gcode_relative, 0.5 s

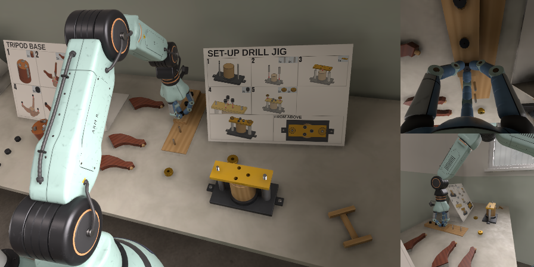R 559 55 34, 1 -1 -100, -57 -82 0, 12, tips 0 -14 147, 12 6 147, -12 6 147. Base. Camera -183 -424 904, 57 33 -75, 31 -93 -17

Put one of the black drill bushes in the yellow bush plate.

G91 G1 X-0.1 Y0.0 Z5.9 A0.0 B0.0 C0.0 S0.0
M100 (thumb) 0.0 1.6 -0.9
M100 (index) -1.8 0.0 -0.8
M100 (middle) 1.7 0.2 -0.6
